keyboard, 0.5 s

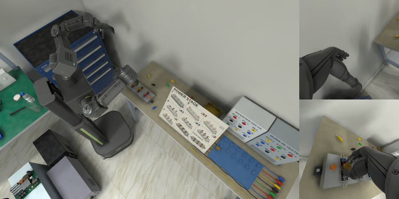R -209 1143 768, 0 100 0, 97 0 24, 18, tips 13 25 103, 18 56 104, 3 56 104, -10 54 102, -23 56 92. L -390 899 1078, 0 100 0, -84 0 -55, 81, tips 13 10 103, 18 -89 104, 3 -90 105, -11 -90 102, -24 -88 86. Base. Camera 1211, -6 88 47, 100 7 0

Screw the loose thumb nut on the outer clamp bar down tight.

R> d1 f1 w1 e18 x16 thumb 1 8 -5 index 0 -5 -2 middle 0 -5 -2 ring 0 -1 0 little 0 -1 0
